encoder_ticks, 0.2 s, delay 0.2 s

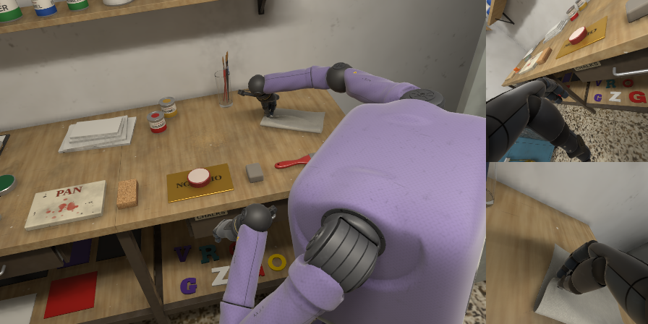R joints 91 33 -98 53 58 -90 111, 645 -429 40, 1 1 -100, 5 -100 -1, 0, tips 16 33 107, 26 44 107, 7 44 107. L joints 34 37 -48 139 15 -103 60, 400 163 24, 0 0 -100, -100 0 0, 83, tips 17 11 104, 26 -92 107, 7 -92 107. Torso joints 316. Camera -59 661 881, 48 -60 -64, -82 -56 -9
3085,2424,936,2648,2704,1026,3307,0,16,33,107,26,44,107,7,44,107,2429,2469,1500,3630,2223,875,2731,83,17,11,104,26,-92,107,7,-92,107,316

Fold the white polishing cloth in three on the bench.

3072,2405,937,2624,2700,1037,3310,0,19,52,99,26,33,101,7,39,104,2429,2469,1500,3630,2223,876,2731,83,17,11,104,26,-92,107,7,-92,107,316
